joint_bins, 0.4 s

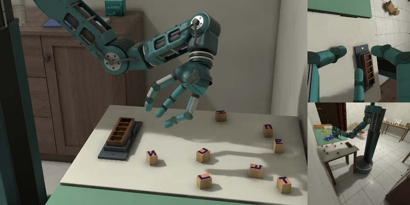R joints 5 43 77 -42 -107 167, 500 -179 138, -59 -42 -69, -78 51 36, 51, tips 0 -34 152, 29 17 152, -29 17 153. Torso joints 592. Base. Camera 791 -1124 642, -28 86 -43, 95 30 -3

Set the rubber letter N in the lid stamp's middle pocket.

128 127 127 128 129 129 89 128 128 128 128 128 128 128 128 128 99 128 128 128
